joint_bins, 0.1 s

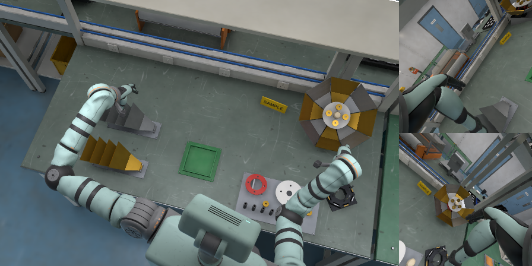R joints 56 -9 27 111 55 -164 56, 517 -222 355, 0 0 -100, 100 0 0, 81, tips 13 -10 103, 18 89 104, 3 90 105. L joints -16 85 32 101 108 -80 27, 395 544 331, 0 0 -100, -100 0 0, 81, tips 13 10 103, 18 -89 104, 3 -89 105. Torso joints 336. Base. Camera -139 -63 1718, 36 20 -91, 47 -88 -1

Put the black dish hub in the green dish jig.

128 128 128 128 128 128 128 255 128 128 128 128 128 128 128 128 128 128 128 128 128 128 128 128 255 128 128 128 128 128 128 128 128 128 128 134 131 126
